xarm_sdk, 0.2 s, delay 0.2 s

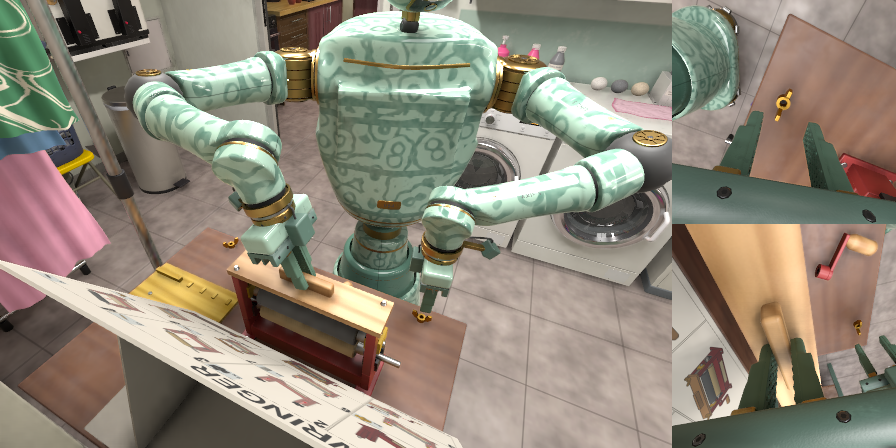R 510 -149 207, 8 31 -95, -94 34 3, 14. L 421 74 78, 0 0 -100, 99 -15 0, 39. Base. Camera 868 -64 619, -77 -8 -64, -11 99 1
right.set_servo_cartesian([510.2, -149.0, 206.8, 178.2, 18.7, -110.6])
right.set_gripper_position(112)
left.set_servo_cartesian([421.4, 73.8, 77.7, -179.8, -0.1, 81.4])
left.set_gripper_position(302)
base.move(0.0, 0.0, 0.0)

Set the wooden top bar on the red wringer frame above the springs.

right.set_servo_cartesian([510.8, -149.0, 206.2, 178.2, 18.7, -110.6])
right.set_gripper_position(283)
left.set_servo_cartesian([420.2, 74.7, 40.1, -179.8, -0.1, 81.5])
